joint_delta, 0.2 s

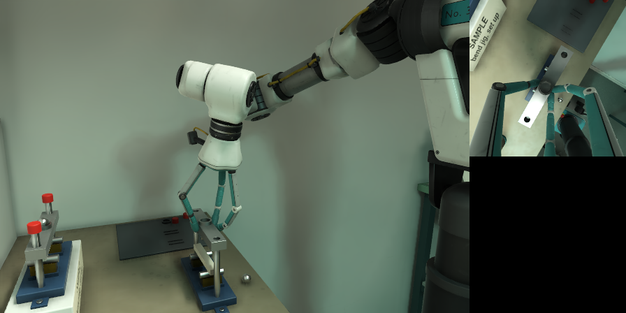R joints 39 60 -46 125 -124 107 51, 386 -289 122, 10 -22 -97, -99 0 -10, 22, tips 0 -24 199, 5 13 195, -7 13 196. Torso joints 440. Base. Camera 582 363 416, -36 -91 -21, -93 36 0

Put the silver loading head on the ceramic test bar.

R486498491494482483500485t500525492i492482494m512481492 B500500500
